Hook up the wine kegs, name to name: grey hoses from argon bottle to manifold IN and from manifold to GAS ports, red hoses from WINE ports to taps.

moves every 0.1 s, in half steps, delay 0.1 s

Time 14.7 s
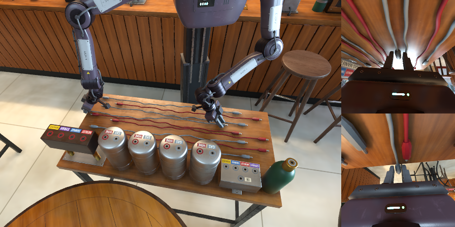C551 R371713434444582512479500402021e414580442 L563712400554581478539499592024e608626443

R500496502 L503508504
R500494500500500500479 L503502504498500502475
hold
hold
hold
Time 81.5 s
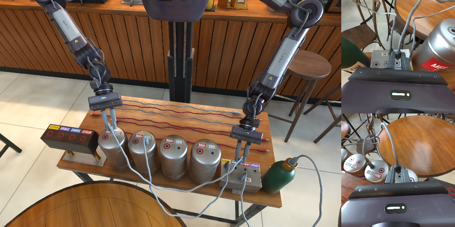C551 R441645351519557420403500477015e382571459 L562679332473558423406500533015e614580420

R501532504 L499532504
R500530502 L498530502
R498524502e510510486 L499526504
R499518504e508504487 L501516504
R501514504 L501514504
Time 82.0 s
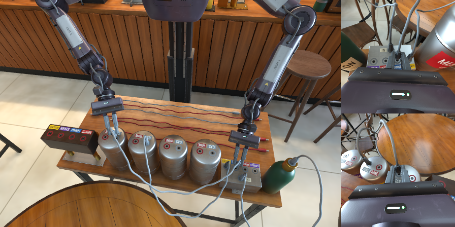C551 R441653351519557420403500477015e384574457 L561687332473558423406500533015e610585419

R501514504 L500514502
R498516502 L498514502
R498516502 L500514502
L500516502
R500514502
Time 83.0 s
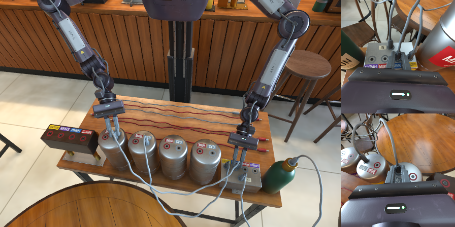C551 R441657351519556419402500478015e385577455 L562691332473556422406500533015e607589419

R501552518512498502500 L499552518
R501546518 L499548518
hold
hold
R501542518 L499542518
R502526510511498502500 L500526510510504496500e494496491
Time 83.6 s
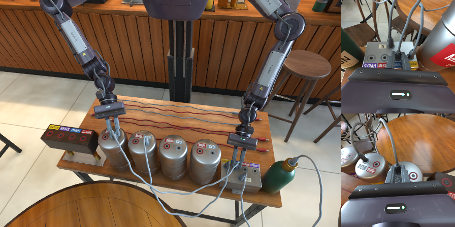C551 R441658351518554418402500478015e386578455 L562692332474555420405500532015e605591419

R501508504 L501508504e503486493
R500500502508498501500 L500500502508502499500e506488497
R498496502 L500494502
R498494502 L500494502500500500500
hold
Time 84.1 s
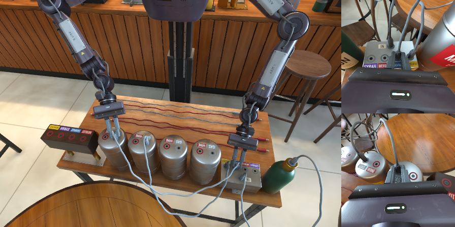C551 R441658351519557420403500477015e385577456 L561692332473558423406500533015e607589418

hold
hold
R500494502498500500513 L500494502498500500513
hold
hold
hold
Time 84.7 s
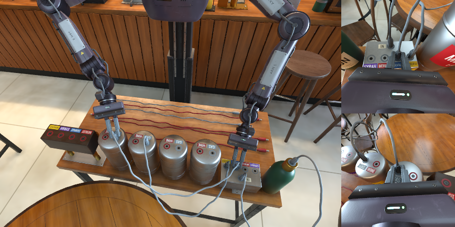C551 R441658351519558421403500477015e385577456 L562692332473558423406500533016e607588418

hold
hold
L498500502
hold
R499500504
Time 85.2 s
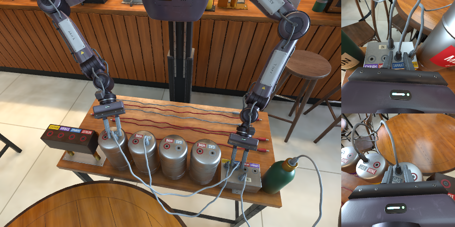C551 R441658351519557420403500477028e385577456 L562692332473557423406500533028e607588418

hold
hold
hold
hold
hold
R497488517 L502486514
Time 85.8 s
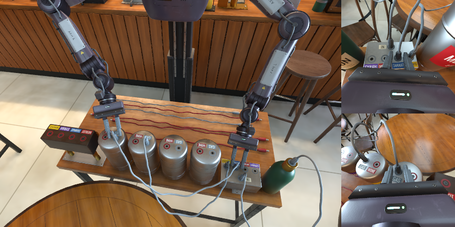C551 R441658351519557420403500477028e385577456 L562692332473557423406500533028e607588418

R492474534 L509472529
R482462560502500502500 L520456549499502496500
R473460580505498503500e466460563 L529450562500506490500
R468474585512494508500 L530458558503510481500
R467494579516492511500 L528476548506514473500
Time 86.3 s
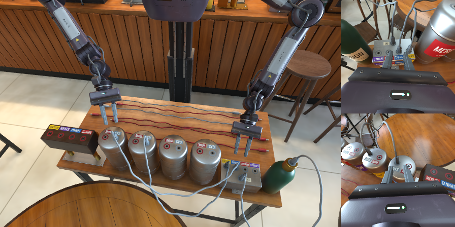C551 R436650367518561423403498475028e378568470 L567682344475560424407507537028e619578426

R467514566520490513500 L524492534507518468500
R467522558521488515500 L523504527509518468500
R469526554521486517500 L522508523511516470500
R471530556521486517500 L522508525511516470500
R471530556521486517500 L521506529513516469500e501482496
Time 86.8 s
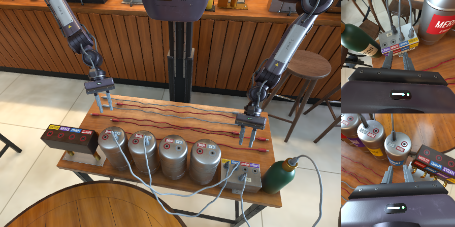C551 R428655382516576437407491465028e375565479 L573682351482572433418527551028e623572429

R471530558521486517500 L518508534515516471500
R471530554519486519500 L518508534515516471500
R472530553519484519500 L518510535515516471500
R474530551521484519500 L516508536515516471500
R472530551521484519500 L515506538517516471500
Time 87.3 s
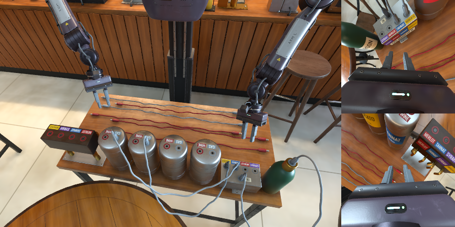C551 R420663397510589455415484449028e375563482 L578684360494584446437539567028e624568429

R474530551519484519500 L515506540518516473500
R474530553519484519500 L513506540518516473500
R476530553519482519500 L513506542518516473500
R476528551519482519500e502498477 L514506544518516473500
R476528551519484519500 L514506546518518475500e482502477
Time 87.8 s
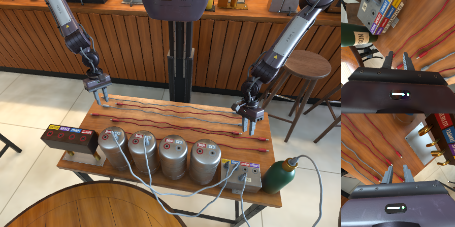C551 R413672410499596473428481433028e375563481 L582686371510591460459540582028e623568427

R476528549520484521500 L512506545520518474500
R478530548520484521500 L511506543520518474500
R477528546520482521500 L512506545518518475500
R479528546520482521500 L511506543518518475500
R481526542520484521500 L509506539520518474500
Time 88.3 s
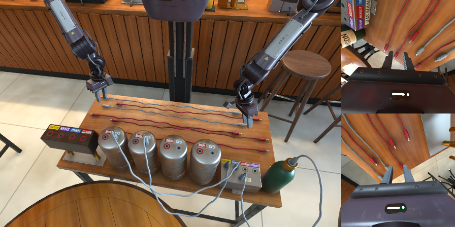C551 R407680423483598490444482419028e376565474 L585688383526593473484531594028e618568422

R482524538520484521500 L508508535520518474500
R486524535520482521500 L509508531518518475500
R485524533520482523500 L509508531518518475500
R485522531520482523500 L507510531518516477500
R487524531520480523500 L507510531517516479500
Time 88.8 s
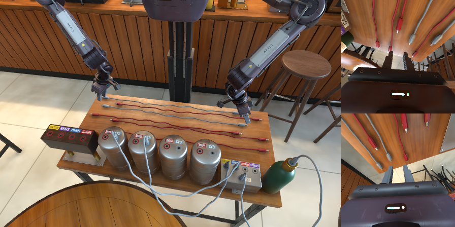C551 R401687433462592505464490407028e382571459 L588691392546587484509513599028e607575411

R487528531520480523500 L509512531517516479500e453522471
R487532533520482523500 L507518529513514484500
R487534531517486519500 L506522525510510488500
R491532522510490512500 L506524521
R494526513 L502522514502502498500
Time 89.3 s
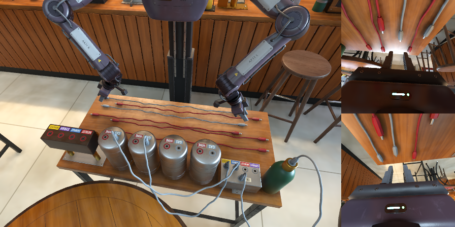C551 R398695440445583512478500402028e390580449 L590696399556582488520500598028e599580407

R499514506 L501512506
R500504502500500500500
hold
hold
R500498502
hold
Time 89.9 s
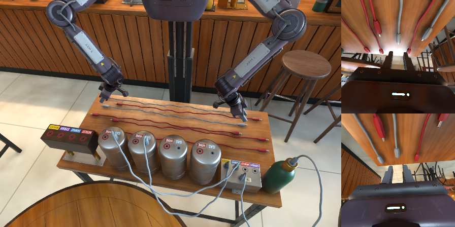C551 R398698441444582512480500402028e392583448 L590698399556582488521500598028e597582407

L502500502
hold
hold
hold
R498522502500500500493 L500522502500494500493
R498546502500502500500 L498546500500490500500
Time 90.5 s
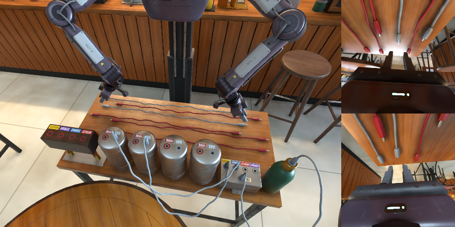C551 R398699441444582512480500402028e392583448 L590699399556582489520500598028e597582407

R499560504e522542500 L496560501500490500500
R500558502500502500500e523542502 L496560501500490500500e476548512
R501542504 L498542502e488536514
R500522502 L501522504
R500508502
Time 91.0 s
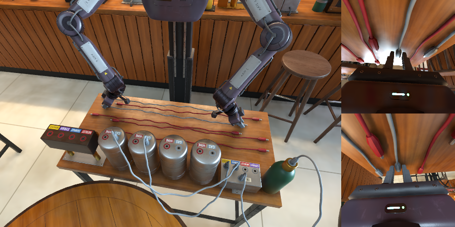C551 R397713441444582513478501402021e398592448 L589713399557582493512499599021e591593409

hold
R500500502 L502500502
R500500502500500500478 L502500502500500500478
hold
hold
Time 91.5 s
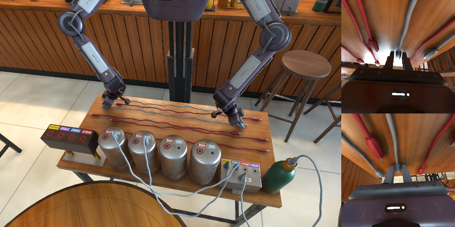C551 R397713441444582513478500402021e398593448 L589713399557582493512500599021e591593409

hold
hold
hold
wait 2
R503482504 L500482502
R502458502500500498500 L500458502500498500500
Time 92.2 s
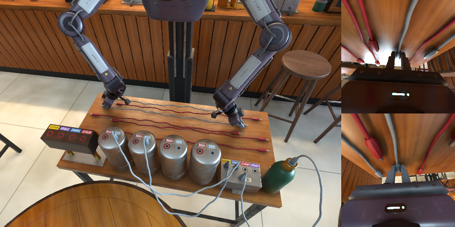C551 R397713441444582513478500402015e398593448 L589713399557582493512500599015e591593409

R503428491499502492500 L497428496497496505500
R503410483500502486500 L494406491496494511500
R504406475498504478500 L494400487493490519500
R505412471497506468500 L493406483490486526500e579424533
R505424467498508464500 L493418481489486528500e574428542
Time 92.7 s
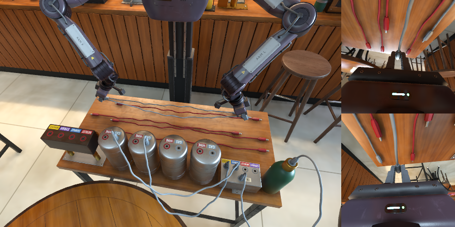C551 R398692436456589513476502403015e387579454 L588691397548587492506505600015e605580411

R504434465498510462500 L492428479489484530500e568444555
R504442465496510464500 L494438479489482530500e564456564
R504446463496510464500 L494440477487482531500
R503448457496510464500 L492440475487482533500
R502448453496512466500 L491438471489482532500
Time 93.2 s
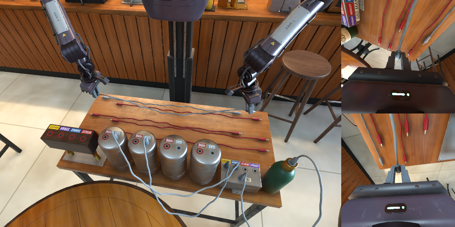C551 R400675426491599512469509405015e377565470 L586672390523597487487516598015e623565428

R504446449496514466500 L490436467489482530500
R504444442496514466500 L492436465489480530500
R504444439495516468500 L492436463487480531500
R506446438495516470500 L489436461487480531500
R508446438493516471500e504488477 L489438459489478530500
